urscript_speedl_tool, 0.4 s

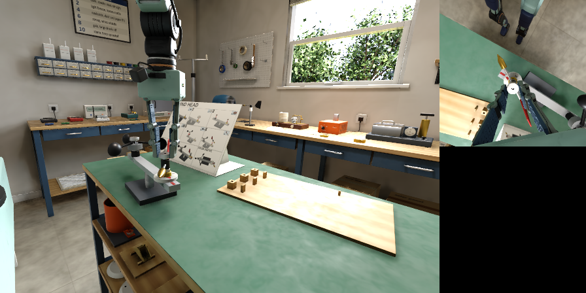R -133 129 506, 0 100 0, -100 0 6, 28. Base. Camera 294, 1 23 97, 100 -2 0

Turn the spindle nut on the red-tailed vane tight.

speedl(in_tool([-0.001, 0.000, 0.000, 0.01, 0.00, 2.03]), a=5)
rq_move(221)
set_base([0.000, 0.000, 0.000])
